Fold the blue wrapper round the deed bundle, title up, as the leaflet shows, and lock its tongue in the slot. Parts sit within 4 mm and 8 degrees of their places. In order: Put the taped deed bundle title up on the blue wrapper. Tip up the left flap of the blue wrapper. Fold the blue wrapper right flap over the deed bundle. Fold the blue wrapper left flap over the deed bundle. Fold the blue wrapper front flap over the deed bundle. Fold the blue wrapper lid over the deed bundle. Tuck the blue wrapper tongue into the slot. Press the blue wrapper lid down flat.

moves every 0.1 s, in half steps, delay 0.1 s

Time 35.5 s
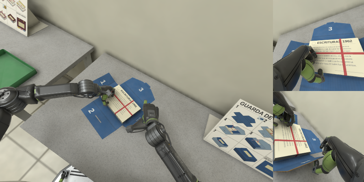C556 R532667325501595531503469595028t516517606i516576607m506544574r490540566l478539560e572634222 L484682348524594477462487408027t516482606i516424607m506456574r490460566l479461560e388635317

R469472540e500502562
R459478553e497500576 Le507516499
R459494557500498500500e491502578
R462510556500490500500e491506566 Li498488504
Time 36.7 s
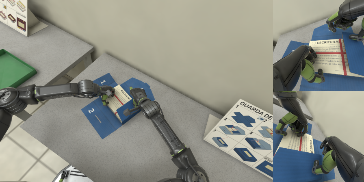C556 R517673348491597524465475590028t516517606i516576607m506544574r490540566l478539560e567637251 L484682348524594477462487408028t516482606i516423607m506456574r490460566l479461560e388636317

R489524508497464498500
R495520502499480497500
R497522501
R500522500t499500500
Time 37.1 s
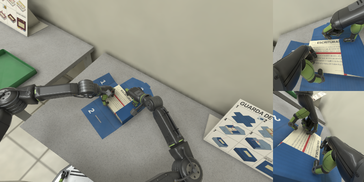C556 R514679350488598517441479578028t517517607i516576607m506544574r490540566l478539560e565640257 L484681348524594477462487408028t516482606i516423607m506456574r490460566l479461560e389636317

hold
hold
L495504504
L490484510493500505500
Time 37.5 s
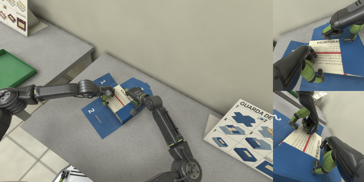C556 R514679350489598516441480578028t516517607i516576607m506544574r490540566l478539560e565639257 L484681347524594477462487408028t516482606i516422608m506456574r490460566l479461560e389636317

L475470529495494509500i498491503
L461462545498490515500i499498500
L451460560499486522500i501508497
Rt498501499 L445470566500482525500i502510496
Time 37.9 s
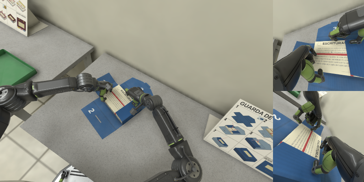C556 R514679351489598516441481579028t517517607i516576607m506544574r490540566l478539560e565639257 L477675355517596476468482407033t516482606i514413612m506456574r490460566l479461560e390629317

Rt498501499 L443480569501482523500i501508496
Rt497501499 L444490567500484521500i501504498
L446494564499484518500
L453500556498486515500
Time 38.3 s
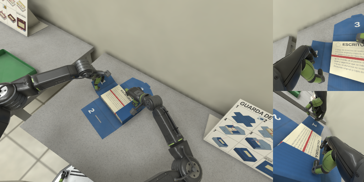C556 R514679351489598516441481579028t517517606i516576607m506544574r490540566l478539560e565639257 L465671370504597477484478404028t516482606i516423607m506456574r490460566l479461560e395625316

L464518544497488510500
R501520498503498504500 L475538532495490509500
L491546511494496506500
Rt497500499 L508540493
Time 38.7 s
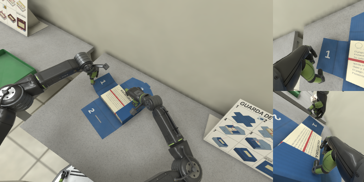C556 R514679350489598515441481579028t517517606i516576607m506544574r490540566l478539560e565639257 L457676378498596474494474404028t516482606i516423607m506456574r490460566l479461560e401628315

L522516478497500501500
L530490466496500500500
L531464465
L532450463498500499500
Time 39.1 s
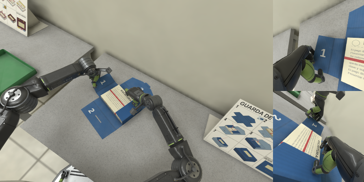C556 R514679350489598515441481579028t516517606i516576607m506544574r490540566l478539560e565639257 L462677374498596472494472404028t516482606i516422608m506456574r490460566l479461560e403627314

L537448459m500500501
L536456460i500502499
L522474473i500502500
L508490490
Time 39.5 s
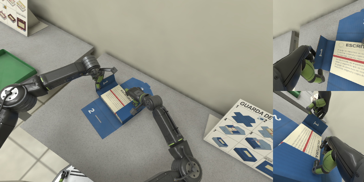C556 R514679350488598515441481579028t516517606i516576607m506544574r490540566l478539560e565639257 L468668366498596471494471404028t516482606i516423608m506456574r490460566l479461560e405622313

Rt497500500
hold
hold
hold
L516494479502500501500
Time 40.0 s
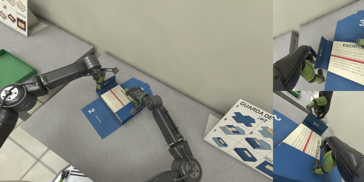C556 R514679350489598515441481579028t516517607i516576607m506544574r490540566l478539560e565639257 L469667365498596471494471404027t516482606i516424608m506456574r490460566l479461560e405621313

L532492458503500499500i500501499
Rt497501499 L539496451504504493500
L536506456503508486500
Rt497501499 L530518462502514480500
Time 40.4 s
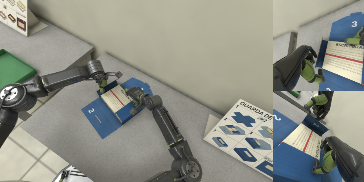C556 R514679350488598515441481579028t516517606i516576607m506544574r490540566l478539560e565639257 L476667357501596474491474404027t516482606i516424607m506456575r490460566l479461560e403621313

L526528466502518476500
L520536472504520472500
L514542478506522473500i500500501
L507542488504520477500i500499501
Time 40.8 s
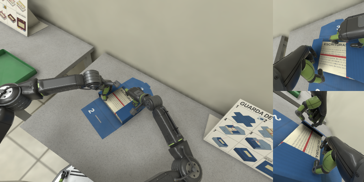C556 R514679350489598515441481579027t516518606i516576607m506544574r490540566l478539560e565639257 L482673349515596475474479406027t516482606i516425607m506456575r490460566l479461560e394629316

L503536495503516483500
L500528500501508489500
L501522503i499498501
hold
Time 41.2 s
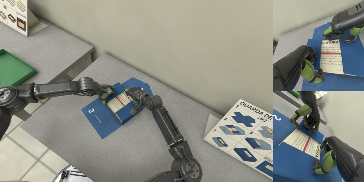C556 R514679350489598515441481579027t516518606i516576607m506544574r490540566l478539560e565639257 L483680348523594475463485408027t516482606i517425607m506456575r490460566l479461560e389634317

L500510500i499497502
Rt498500500 Li499496502
hold
R502518501
R502506501 L499510502496500503500i499495503
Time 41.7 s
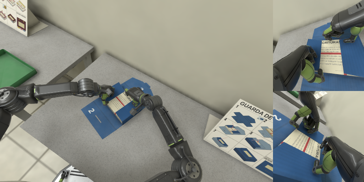C556 R514679350489598516441481579027t515517606i516576607m506544574r490540566l478539560e565639257 L483680348524594476463486408027t516482606i516425606m506456575r490460566l479461560e389634317

R502494501503496502500t498497501i500503501
R499488502t498496502 Li499494503
R497488501t498494504i499505505
R495488502502498501500t499494506 Li498492504
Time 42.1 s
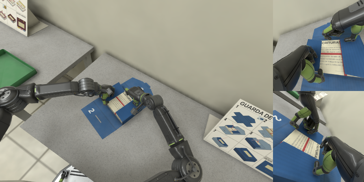C556 R514678351488598516440480577033t513514608i516580610m506544574r490540566l478539560e565639257 L484680348523594476463486408026t516482606i517426606m506456575r490460566l479461560e389634317

R493486501500498500500t499494507i499504507 Li498492504
R493484501500498500500t499494507i500503505 Li498491504
R495486502500498500500t499494506i500504506
R495486502498498499500t499495506i500503505 Li498491503
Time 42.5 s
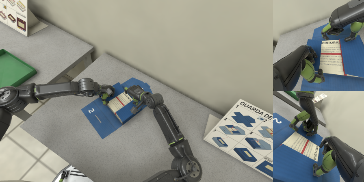C556 R513675351487598516439480576042t512507617i515585617m506544574r490540566l478539560e564639258 L484680348524594476463486408027t516482606i516425607m506456575r490460566l479461560e389634317

R495486502498498499500t500497505i500503505e498486508
R495490504t499499505i500501505e498492503 Li498491503
R495494504498498499500t503500504i500505505e497500505
R493500505497498496500t504500502i500504503e496498507 Li498491503
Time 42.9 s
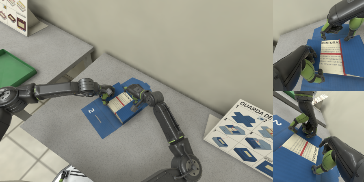C556 R513673352488598515438481576047t511504623i515589623m506544574r490540566l478539560e564637259 L484680348523594476463486408027t516482606i516424608m506456575r490460566l479461560e389634317

R491504504496498495500t504500501i500504501e494500510
R493502505496496495500t502496500i500503500e494496515
R493504505492496493500t504494500i500505500
R491506504490498492500t502492499
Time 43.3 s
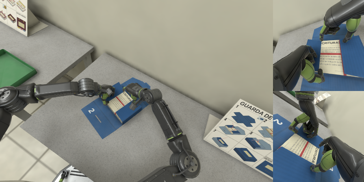C556 R511674352491599510435487575053t516502625i515596625m506544574r490540566l478539560e562636263 L484680348524594476463486408027t516482606i516423607m506456575r490460566l479461560e389635317

R492504507490498492500t502492499i501503500
R491510504490498492500t500492499i500503500
R493510505491500491500
R494516503493500492500t499496500i500501500
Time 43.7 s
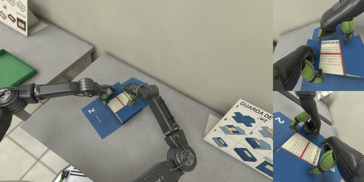C556 R510676353497600503434496575064t518493624i515601625m506544574r490540566l478539560e559635268 L484680348524594476463486408028t516482606i516423608m506456575r490460566l479461560e389635317

R496520503494500494500t498499500
R500516500t498501500
R501514498498500499500
Rt498503501
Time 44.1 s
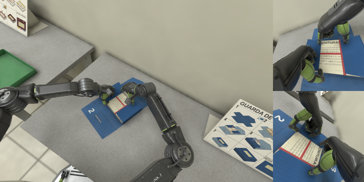C556 R509677354501600500434501575066t517491623i515600625m506544574r490540566l478539560e558635270 L484680348524594476462486408028t516482606i516423608m506456575r490460566l479461560e389635317

Rt498504501 Li499493503
R503512499
R503516499498500499500t498505501 L496510503
R502518501496500495500 L495506502
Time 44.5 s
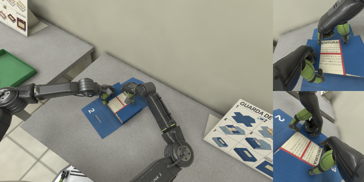C556 R510677354501600499434502575065t516492624i515600625m506544574r490540566l478539560e558635270 L484680348524594476463486408028t516482606i516423608m506456575r490460566l479461560e389635317

Rt498505501 L484488500
L467470498
L447474493504496505500i499499500
Rt498504501i499499500 L434490484514492508500i501506497
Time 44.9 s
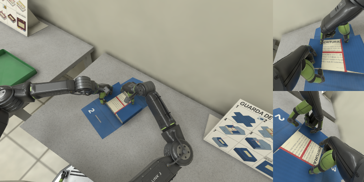C556 R510677354502600498434503575064t516493624i516601625m506544574r490540566l478539560e557634271 L477676347522595477464486408031t516482606i515416611m506456575r490460566l479461560e383632317

L419504473522486514500i501507497
L409508466526482519500
Ri499499500 L410512461526484519500
L418520454526488519500
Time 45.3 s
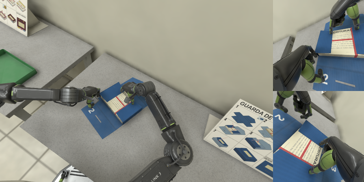C556 R510677354502600498434503575064t516493624i516601625m506544574r490540566l478539560e557634271 L461678342514599494474498403028t516482606i516423608m506456575r490460566l479461560e372628316

L432530449520492518500
Ri499498500 L449536448515496515500
L469536469509500509500
L491530491
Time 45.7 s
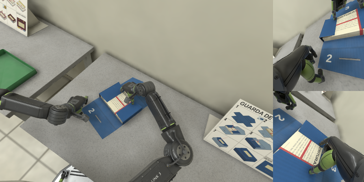C556 R509677354502600498434503575064t515493624i515601625m506544574r490540566l478539560e557634271 L447685331503600509478510403028t516482606i516423608m506456575r490460566l479461560e365628314

Rt498505501i499498501 L501524503
L504518505
L505510507
L506506510
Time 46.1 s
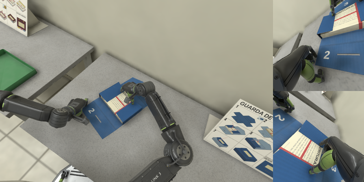C556 R509677354503600498434503575064t515493624i515601625m506544574r490540566l478539560e557634271 L447688332502600509478509403028t515482606i516423608m506456575r490460566l479461560e365630315

L507506516
L509506517t501501500
Ri500498500 L506504510
Rt499504500 L503502506t502500500
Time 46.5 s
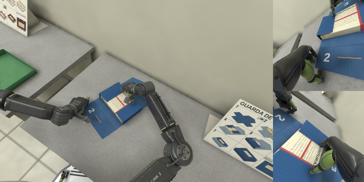C556 R509677354503600498434504575064t515494624i514601625m506544574r490540566l478539560e557634271 L448688334502600508478509403029t514483607i516423608m506456575r490460566l479461560e366630315

Lt503500500
Ri500497501 Lt503499500
hold
Ri500496501 Lt504498500
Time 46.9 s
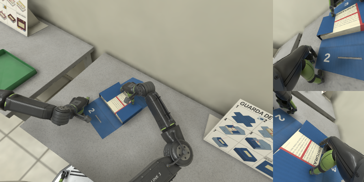C556 R509677354502600498434503575064t514493624i514601625m506544574r490540566l478539560e557634271 L448688334502600509478509403029t515484607i516423608m506456575r490460566l479461560e367630315

R503518499t500504501 L502502505
R503524499 L502496505t504498499
R503528499i501496501 L503488504t504498499
L506478506
L508470507t503498499
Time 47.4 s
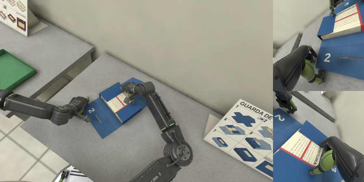C556 R509677354502600499434502575065t514492624i514600625m506544574r490540566l478539560e557635271 L448687334502600509478509403029t516484607i516423608m506456575r490460566l479461560e366629315

L510464510
R504530497 L512464511
L516464513t504498498
Rt501505501 L518466517
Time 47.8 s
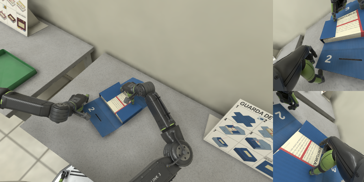C556 R509677354502600499434502575065t514492624i514600625m506544574r490540566l478539560e557635271 L449680335502600509478509403029t515483607i516423608m506456575r490460566l479461560e367625315

Ri502497501 L520472518t504497498
L520478518
L517486514
Rt502505501i503497501 L510494510t504499499
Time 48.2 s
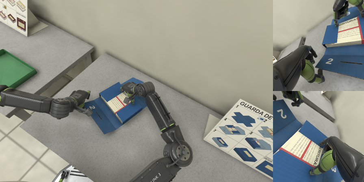C556 R509677354502600499434503575065t514492623i514601625m506544574r490540566l478539560e557635271 L452674337502600509478509403027t516481606i516423608m506456575r490460566l479461560e369622315

Ri503496501 L497504494503498499500
Ri502495501 L484514480508498498500t503501500
Ri502494502 L475534475513500498500t499502501
Ri501493502 L475548479515500497500t497502501
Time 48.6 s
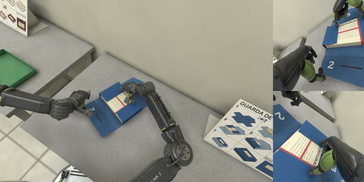C556 R509677354502600499434502575065t516492623i516601625m506544574r490540566l478539560e557635271 L450676335503599513478514403026t520481606i516423608m506456575r490460566l479461560e367624314

Ri501492502 L484552487514500496500
Ri501491502 L497544498510500499500t498501500
L508526514
Ri501491502 L517504523
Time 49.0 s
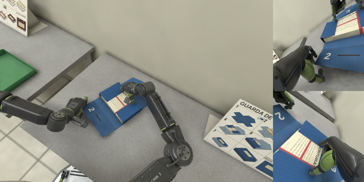C556 R509677354502600499434502575065t515491623i515600625m506544574r490540566l478539560e557635271 L448686333505598522478522405028t516483606i516423608m506456575r490460566l479461560e367630315

Ri501490502 L521470523501500498500
L524440518505500498500
L526424519510500499500
Ri501489502 L529422525511500497500
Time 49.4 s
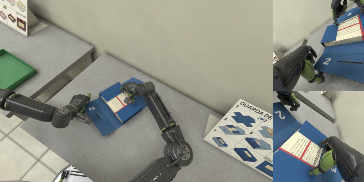C556 R509677354502600499434502575065t515491623i515599625m506544574r490540566l478539560e557635271 L453678338505597524478525406028t516483607i516423608m506456575r490460566l479461560e370624315

L537428532508500498500
L541436537505500498500
Ri501488503 L529462523
L510486508t500499500
